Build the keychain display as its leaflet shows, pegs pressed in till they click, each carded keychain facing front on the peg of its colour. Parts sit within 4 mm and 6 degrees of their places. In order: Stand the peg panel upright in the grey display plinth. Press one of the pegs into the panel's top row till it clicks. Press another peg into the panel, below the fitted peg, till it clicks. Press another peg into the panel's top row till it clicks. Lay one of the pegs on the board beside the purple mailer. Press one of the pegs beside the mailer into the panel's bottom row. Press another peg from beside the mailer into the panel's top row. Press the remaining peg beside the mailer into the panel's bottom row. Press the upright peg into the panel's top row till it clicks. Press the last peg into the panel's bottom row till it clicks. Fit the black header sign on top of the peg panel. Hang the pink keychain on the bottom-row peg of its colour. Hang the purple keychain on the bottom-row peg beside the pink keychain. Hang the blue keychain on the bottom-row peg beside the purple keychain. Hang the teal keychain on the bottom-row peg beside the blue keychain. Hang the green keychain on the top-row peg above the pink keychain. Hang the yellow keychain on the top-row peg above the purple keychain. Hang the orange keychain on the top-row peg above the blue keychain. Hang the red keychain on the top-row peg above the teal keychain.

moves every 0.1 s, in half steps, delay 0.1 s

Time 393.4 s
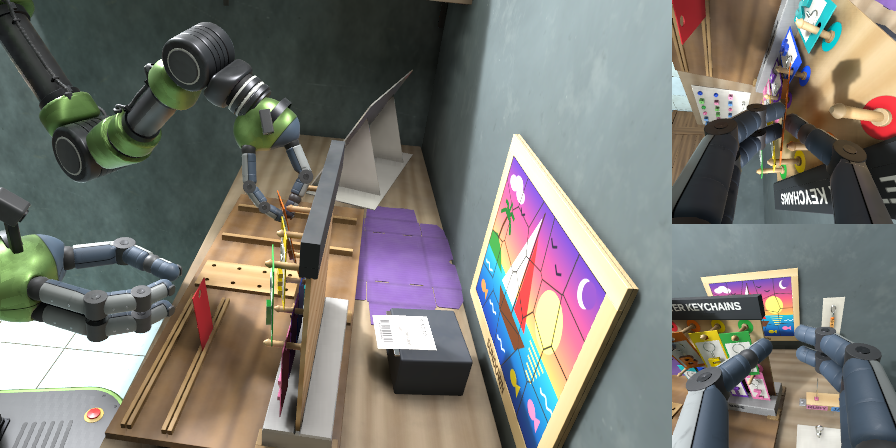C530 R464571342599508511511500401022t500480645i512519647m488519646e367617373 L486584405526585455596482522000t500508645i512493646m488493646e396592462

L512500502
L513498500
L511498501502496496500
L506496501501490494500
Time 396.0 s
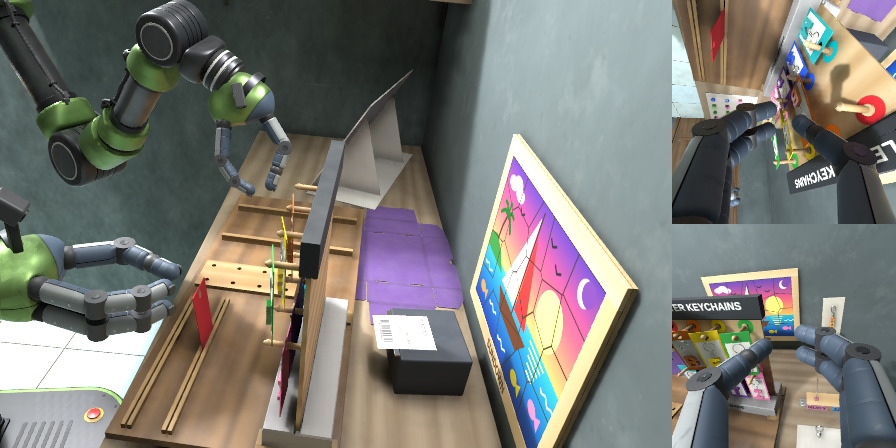C530 R464571342599508511511500401022t500480645i512519647m488519646e367617373 L475580412527586456596479517014t500516645i512485647m488485647e392597465

L424636489496536520500
L430642492497536519500
L435636490496534516500
L454600493496524512500
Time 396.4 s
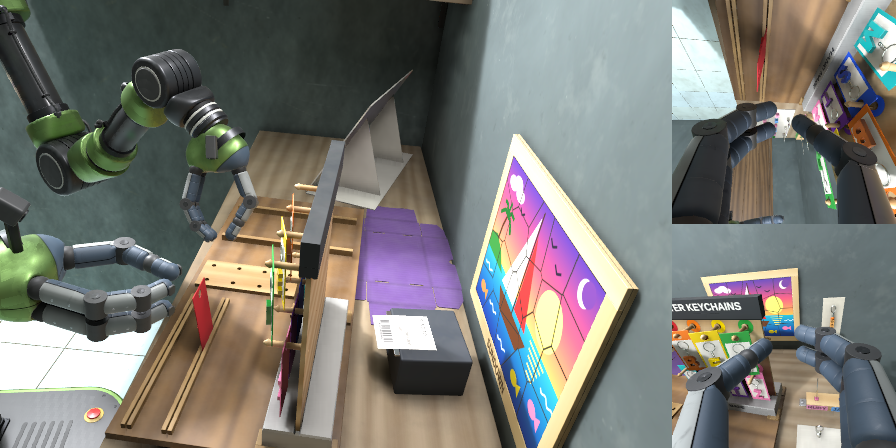C530 R464571342599508511511500401022t500480645i512519647m488519646e367617373 L462600409508587452599490498014t500516645i512485647m488485647e381606472

L472556496
hold
hold
hold
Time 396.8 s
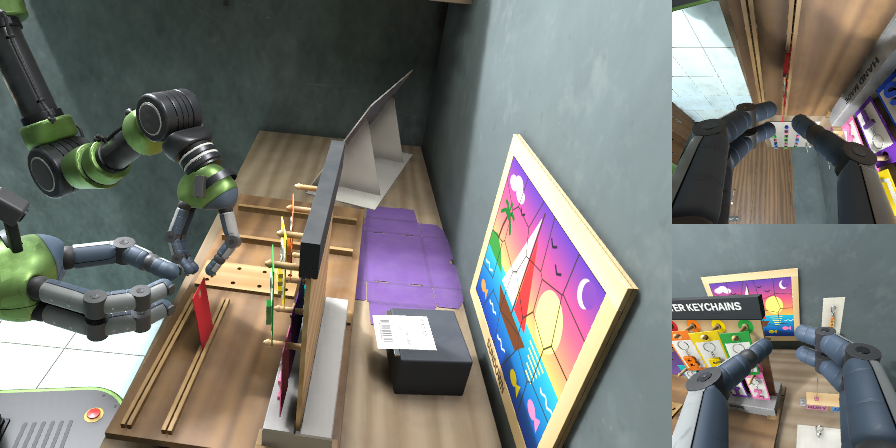C530 R464571342599508511511500401022t500480645i512519647m488519646e367617373 L456613408499586450599495488014t500516645i512485647m488485647e375609476

hold
L501516503501502503500
L503536504501504503500
L505556503
L504564502
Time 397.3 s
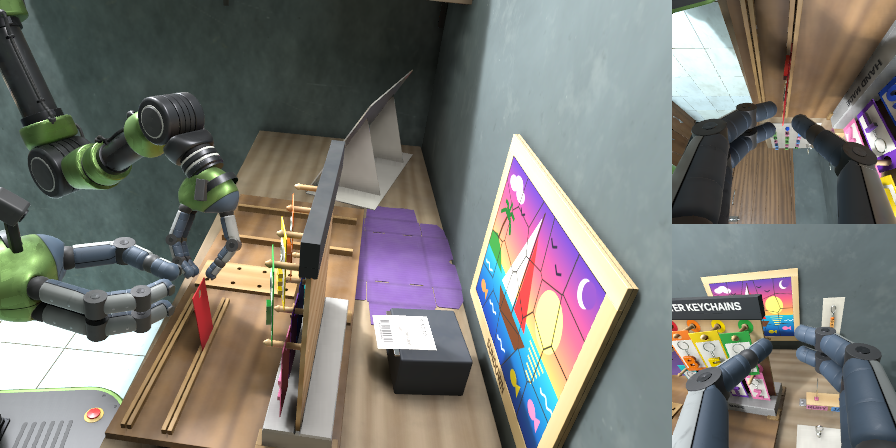C530 R464571342599508511511500401022t500480645i512519647m488519646e367617373 L457615408497587450599496487014t500516645i512485647m488485647e375610477

L504556502
L501544503
hold
hold
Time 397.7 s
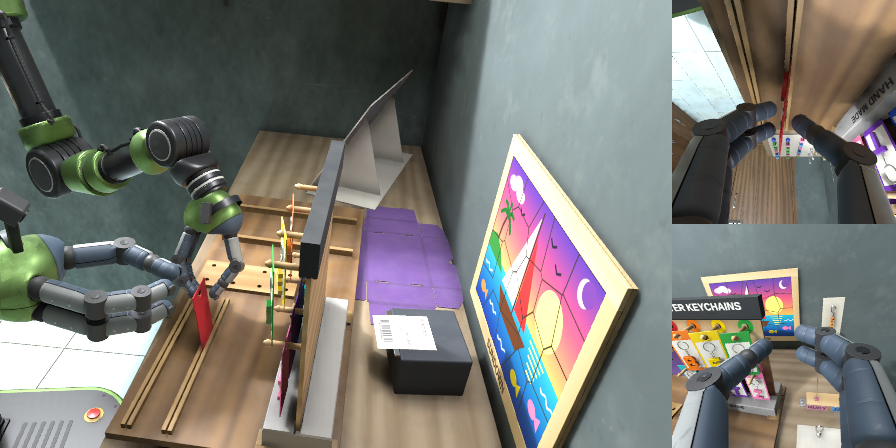C530 R464571342599508511511500401022t500480645i512519647m488519646e367617373 L457624408496587450599496486014t500516645i512485647m488485647e373611478

L497502501
L497500501
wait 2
L497500501501498498500t500496500i500505500m500505500
L497500501501494498500
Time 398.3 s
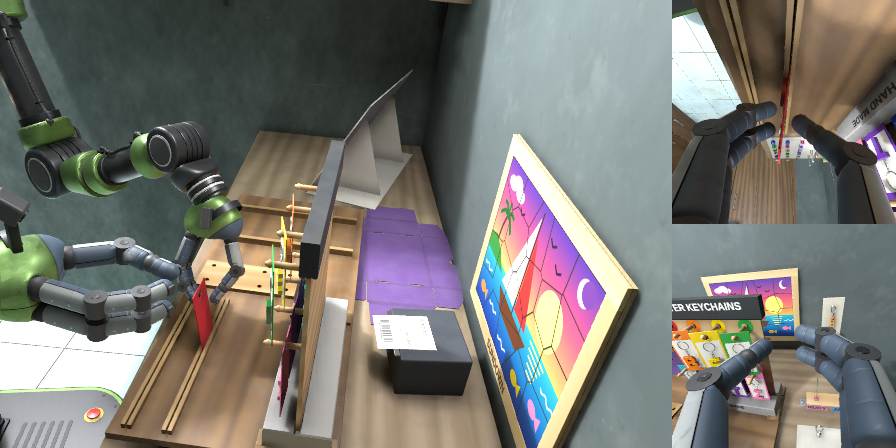C530 R464571342599508511511500401022t500480645i512519647m488519646e367617373 L458626408496587450599496486014t500516645i512485647m488485647e373611479

Lt500496500i500505500m500505500
L497500501t500496500i500505500m500505500
Lt500496500i500505500m500505500
L499498502t500496500i500505500m500505500
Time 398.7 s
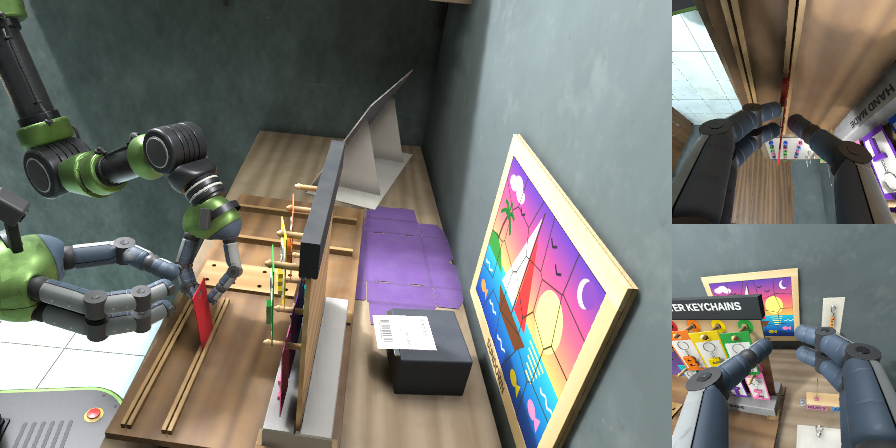C530 R464571342599508511511500401022t500480645i512519647m488519646e367617373 L457626408498587450599496488005t500512645i512490647m488490647e372611478

L499490502t500495500i500505500m500504500
L501476503t500499499i500501499m500501499
L504444505500498500500t500496498i500503498m500503498
L510414510500494500500t500495497i500504497m500504497
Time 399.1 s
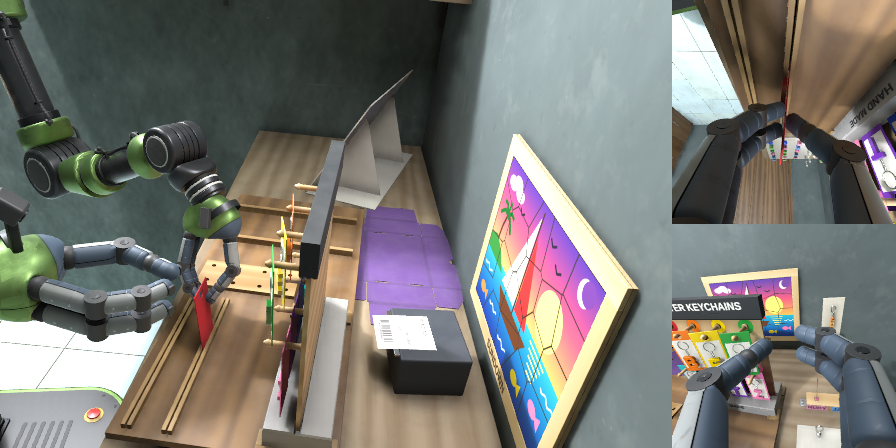C530 R464571342599508511511500401022t500480645i512519647m488519646e367617373 L458625408498587451599496489000t500509646i512493647m488493647e372611478

L525390525501486498500m500505498
L538380539501476498500i500504499
L550374550499468497500m500504499
L557374554499464497500
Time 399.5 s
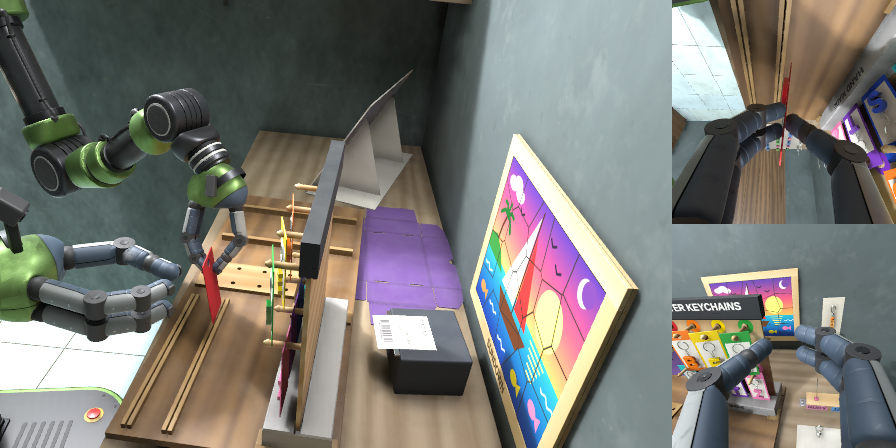C530 R464571341599508511511500401022t500480645i512519647m488519646e367617373 L461611411502587451600495495000t500508645i512493646m488494646e378608476

L566376554500464496500
L573386551500464496500
L585412537498468495500
L592442523498474495500
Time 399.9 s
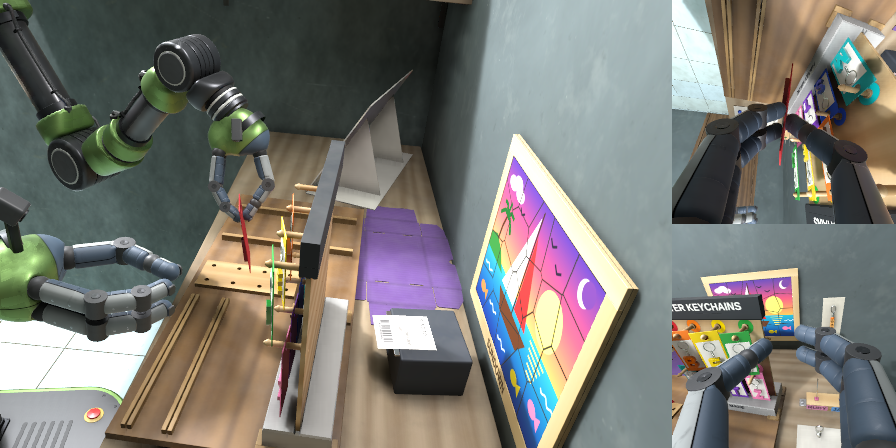C530 R464571342599508511511500401022t500480645i512519647m488519646e367617373 L472591419513587452599493514000t500508645i512494647m488494647e389601472

L581470510
L560486503
L533494502
hold
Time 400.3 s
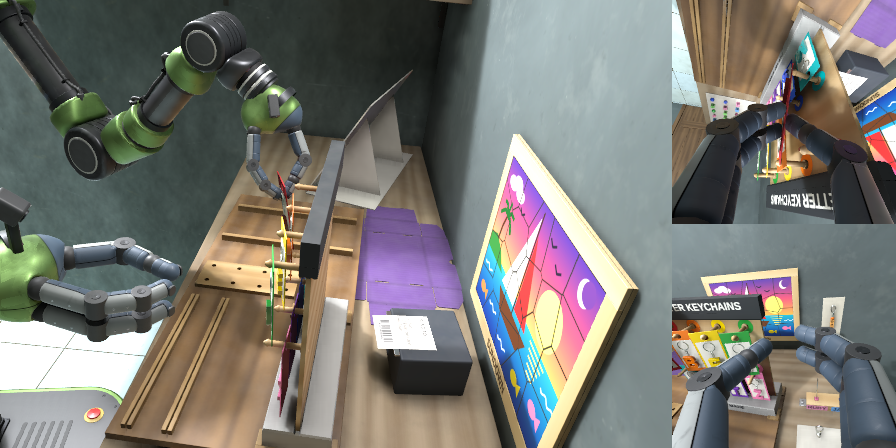C530 R464571342599508511511500401022t500480645i512519647m488519646e367617373 L485584422520586453596492525000t500509645i512494647m488494647e398595470

hold
L499498502
hold
hold
L504500502500500504500
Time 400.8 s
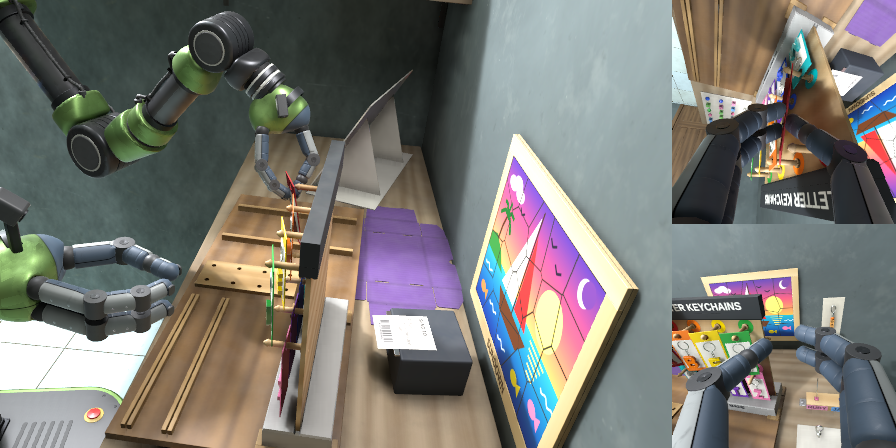C530 R464571342599508511511500401022t500480645i512519647m488519646e367617373 L487584422520586453596491525000t500509645i512494647m488494647e399594470

L506498501500502509500
L511498501
L512498499499500506500
L511500501500494500500
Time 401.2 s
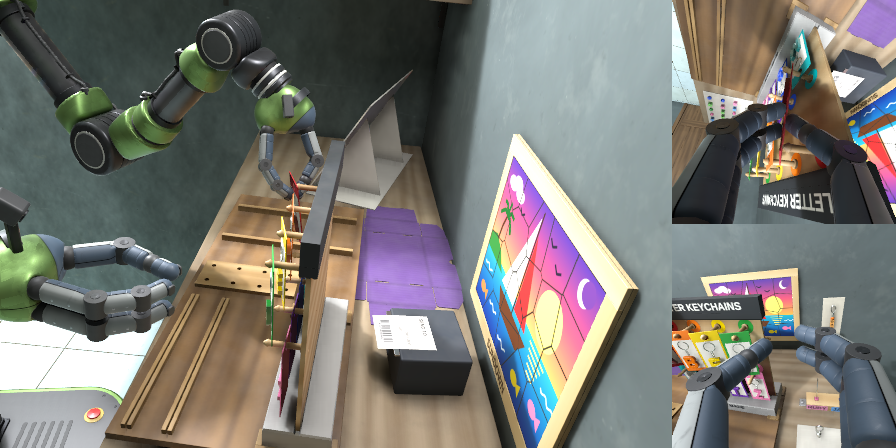C530 R464571342599508511511500401022t500480645i512519647m488519646e367617373 L489584421517587453597495525000t500509645i512494647m488494647e401592470

L508498502501490494500
L506496501502486492500
L504498500502486492500
L502498501501490494500
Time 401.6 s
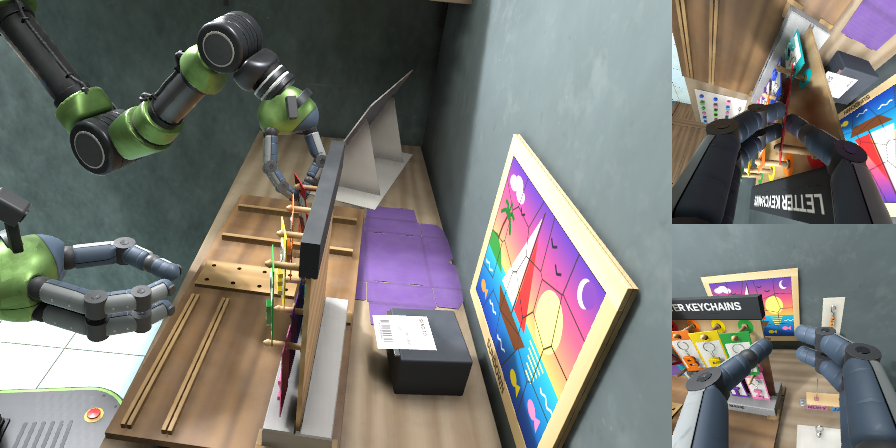C530 R464571342599508511511500401022t500480645i512519647m488519646e367617373 L491584421521587455595493529000t500509645i512494647m488494647e401592469

hold
hold
hold
hold
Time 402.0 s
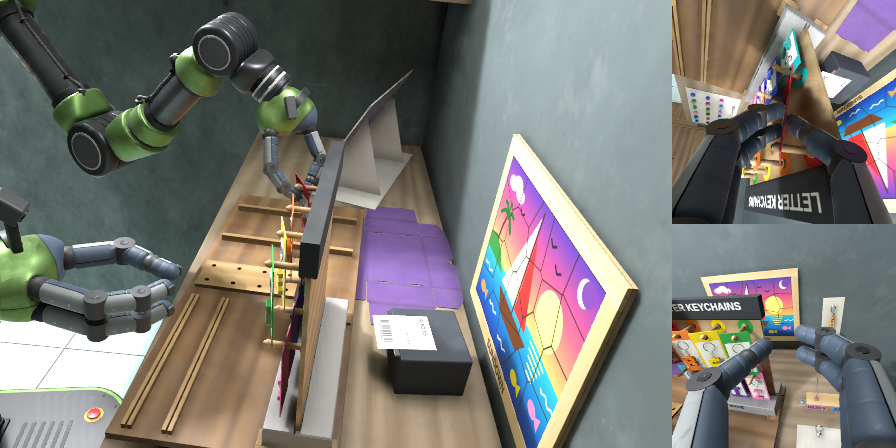C530 R464571342599508511511500401022t500480645i512519647m488519646e367617373 L491584421524586456594490533000t500509645i512494647m488494647e400592469

R506498526501506507500 L496500500t500497499i500503499m500503499
R515496549500514513500 L493500501t500499500i500501500m500501500
R522496569499520518500 L492500502t500501500i500499500m500499500
R523494576499522518500 Lt500503500i500497500m500497500
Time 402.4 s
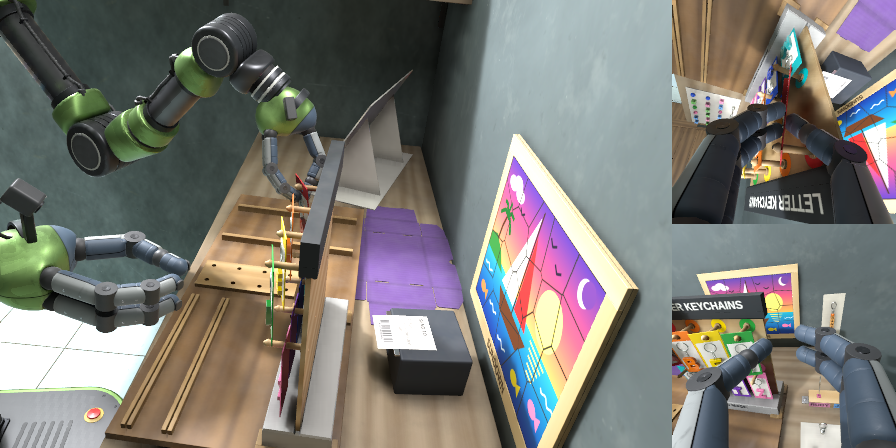C530 R465571344599511508508501400022t500480645i512519647m488519646e367617375 L491584421524586456594490533000t500509645i512493647m488493647e400592469

R524496577501522519500 L493496510t500504500i500496500m500496500
R524496577501522519500 L491492516t500506500i500492500m500492500
R525496575501522519500 L489482524
R524496577499520518500 L485470533
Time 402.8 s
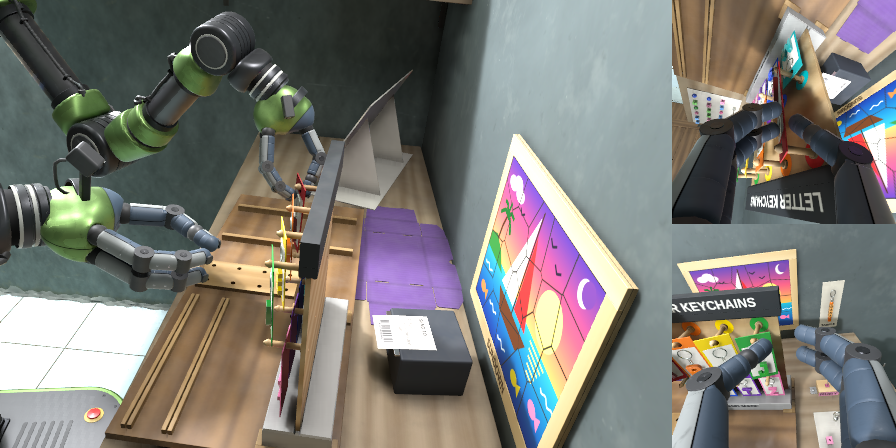C530 R470571357597523495494501400022t500480645i512519647m488519646e365618380 L490584423524586456594490533009t500514645i512488647m488488647e400593469

R524494577499520518500 L475450546
R524494574500520516500 L462438561
R516494554501516512500 L447446585
L437466605
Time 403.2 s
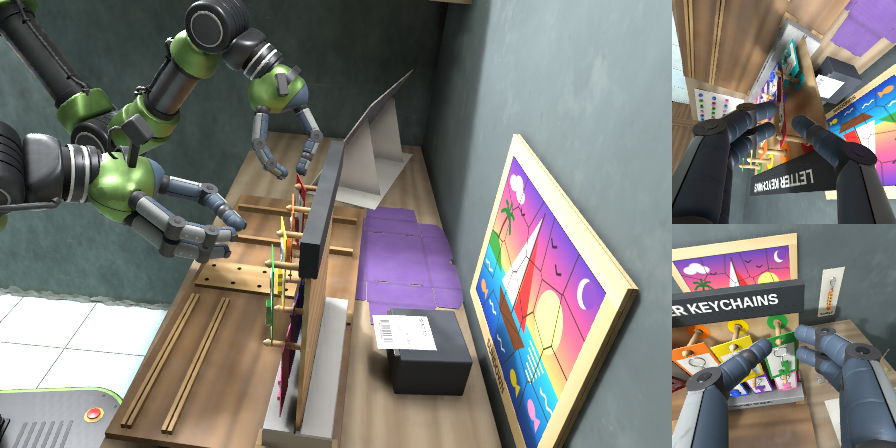C530 R475571368593532484483500401022t500480645i512519647m488519646e367618382 L486577430524586456594490533015t500516645i512485647m488485647e401593471

L431486620
L427496627
L428500629
L430502621
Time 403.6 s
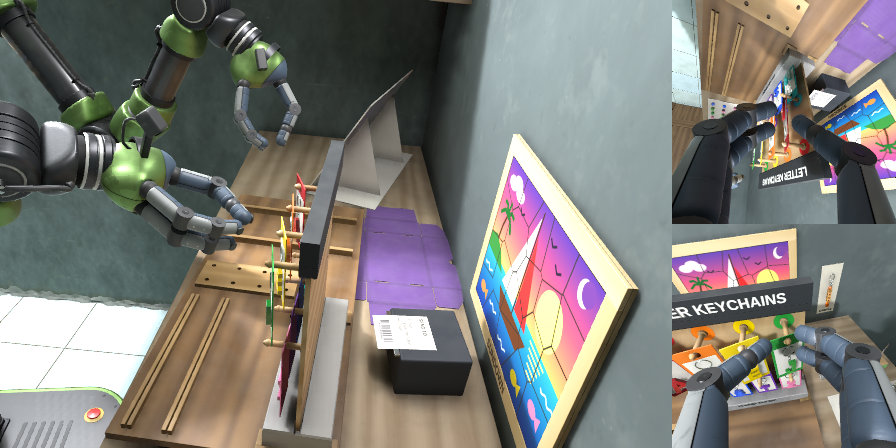C530 R475571370592534481480500402022t500480645i512519647m488519646e368617383 L476574448525586455594490533015t500516645i512484647m488485647e398597479

L449500591
L470500552502500501500
R497498501
hold
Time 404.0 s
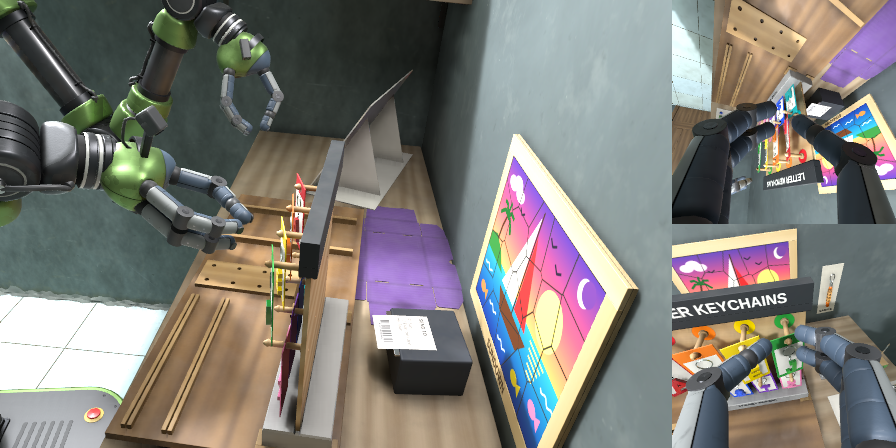C530 R475571371592534481480500402022t500480645i512519647m488519646e368617383 L469574462525586456594490533015t500516645i512484647m488485647e394601488

hold
hold
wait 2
R496498503
hold
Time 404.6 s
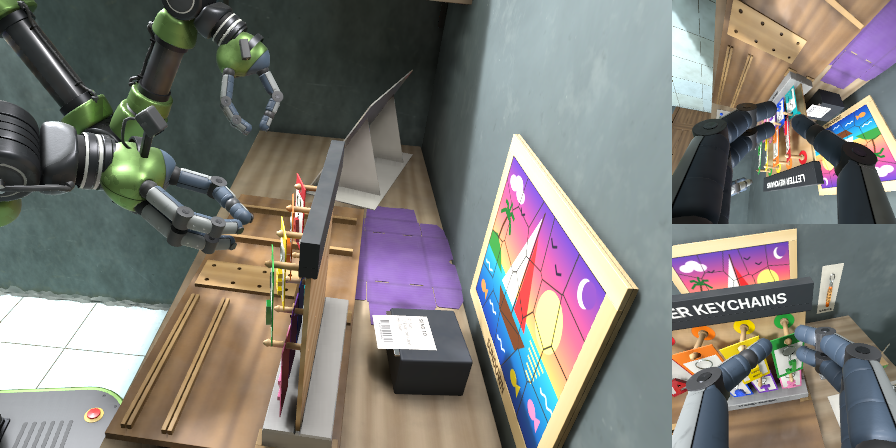C530 R475571371592534481480500402022t500480645i512519647m488519646e368617383 L469574462524586456594490533015t500516645i512484647m488485647e394601488

hold
R499532488
R507564479
R522574480
R537558490
R545530497
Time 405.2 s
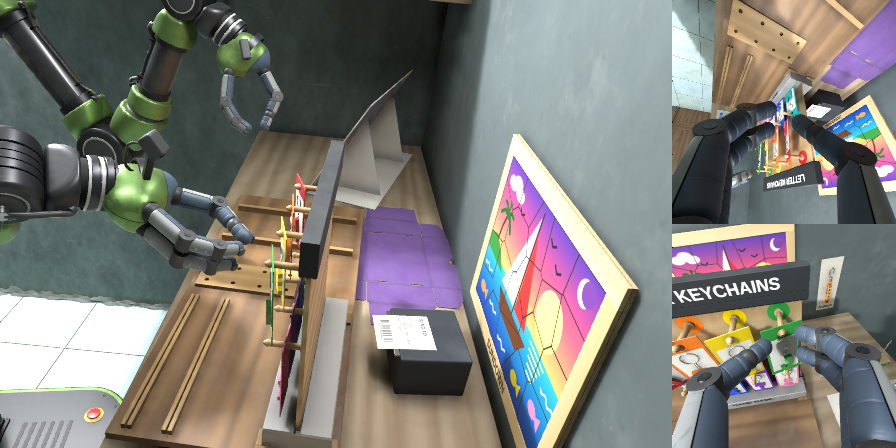C530 R476578368592534481480500402022t500480645i512519647m488519646e363618384 L469574462524586456594490533015t500516645i512484647m488485647e394601488

R546514500
R539502499
R532498499
R521498500
